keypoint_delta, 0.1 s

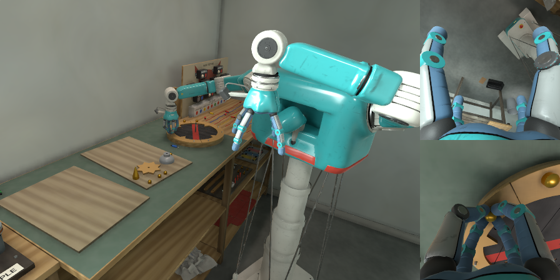R -183 602 1459, 0 100 0, 89 0 46, 9, tips 0 -10 122, 11 0 122, 0 12 122, -11 0 122. L 131 262 618, 0 100 0, -65 0 76, 126, tips 0 73 123, 73 0 123, 0 -73 123, -73 0 123. Base. Camera 1504, 3 40 92, 100 -7 0

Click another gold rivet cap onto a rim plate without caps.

R500507500507499505492499497t500519487i472499480m501473480r528500480 L500500500 B500500500
